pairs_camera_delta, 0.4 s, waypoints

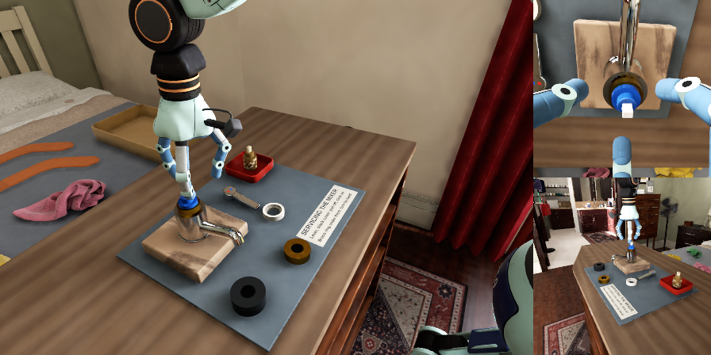R -127 0 553, 0 83 56, -86 29 -43, 63, tips 0 -40 147, 35 20 146, -34 20 147. Base. Camera 487, -4 -81 -58

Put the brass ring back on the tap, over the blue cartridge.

position x=+141 y=+57 z=+6 rotation rx=+0.5 ry=-12.9 rz=-10.8 grip=+1 thumb thumb_x=+0 thumb_y=+0 thumb_z=+0 index index_x=+0 index_y=+0 index_z=+0 middle middle_x=+0 middle_y=+0 middle_z=+0 | base forward=+0 left=+0 turn_left=+0.0
